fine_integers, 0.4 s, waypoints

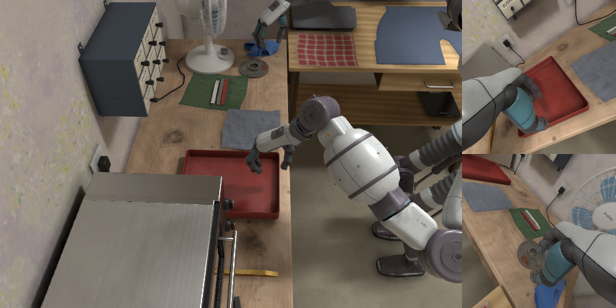R 661 -380 934, 0 -1 -100, 89 45 0, 47, tips 21 24 153, 30 92 155, 6 92 155. L 655 269 925, -1 0 -100, -100 -5 1, 55, tips 21 -20 153, 30 -96 155, 6 -96 155. Base. Camera 677 1075 1855, 8 -67 -74, -100 -7 -4
66130,-37968,93360,16424,26742,-94,4690,2117,2442,15293,2993,9163,15454,597,9180,15476,65506,26944,92550,22720,-21631,-122,5466,2107,-2049,15340,2989,-9559,15487,565,-9551,15473,0,0,0

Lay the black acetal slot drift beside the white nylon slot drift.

66158,-37928,93332,16453,26772,-108,4678,2128,2416,15295,2990,9169,15451,600,9187,15472,63470,36361,92365,23120,-21207,-211,5465,2120,-2107,15339,2985,-9500,15491,570,-9477,15492,10,1,-2
